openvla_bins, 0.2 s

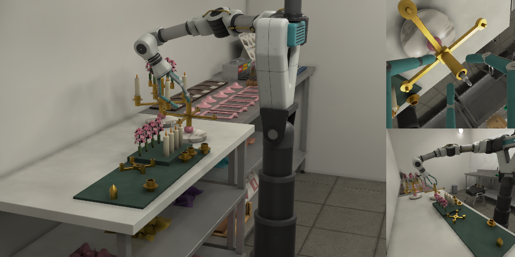R -41 -119 2572, 55 79 29, 83 -56 -5, 61, tips 0 -37 199, 32 18 199, -32 18 199. Base. Camera 728, 0 -97 -26

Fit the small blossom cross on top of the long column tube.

123 120 121 128 126 128 89 128 128 128 128 128 128 128 128 128 128 128 128
